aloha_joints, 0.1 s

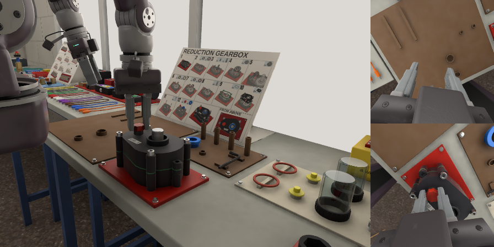R joints -13 7 34 120 0 20 -52, 325 -129 988, 0 0 -100, 91 -41 0, 23. L joints 9 -7 38 118 35 22 -77, 374 192 1047, 24 -17 -95, -59 -80 -1, 57. Torso joints 777. Base. Camera 13 -607 1168, 66 69 -30, 73 -69 3
[0.160, -0.119, 0.667, 2.055, 0.604, 0.379, -1.343, 0.60, -0.225, 0.119, 0.596, 2.088, -0.008, 0.344, -0.911, 0.25, 0.777, 0.000, 0.000, 0.000]

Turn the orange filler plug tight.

[0.160, -0.119, 0.668, 2.055, 0.605, 0.378, -1.344, 0.60, -0.225, 0.119, 0.595, 2.087, -0.008, 0.346, -0.899, 0.39, 0.777, 0.000, 0.000, 0.000]
